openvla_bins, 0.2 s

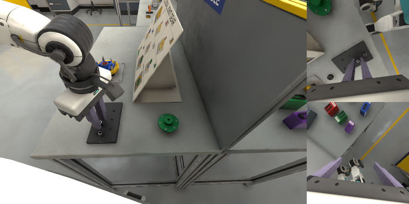R 391 54 160, 0 65 76, 57 63 -53, 128. L -169 61 408, -13 61 78, -36 71 -61, 20. Base. Head 15 49. Camera 387, 0 -65 -76

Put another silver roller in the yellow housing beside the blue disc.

128 128 128 128 128 128 255 128 128 128 128 128 128 0 128 128 128 128 128
